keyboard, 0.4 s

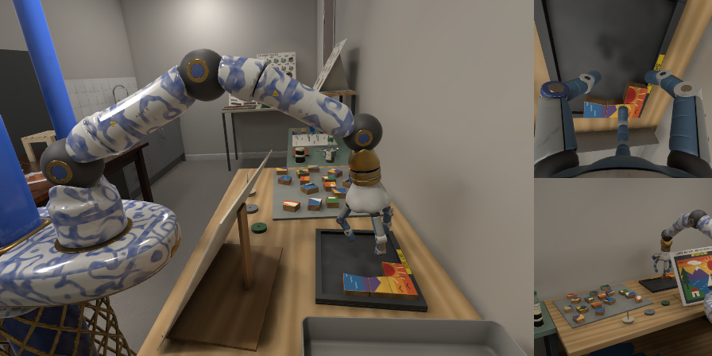R 215 370 551, 15 99 4, 87 -11 -48, 70, tips 0 -43 147, 37 21 147, -37 22 146. Base. Camera 448, -2 35 94, 100 6 0

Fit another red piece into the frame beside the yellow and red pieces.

> d54 r5 w73 i4 e15 l7
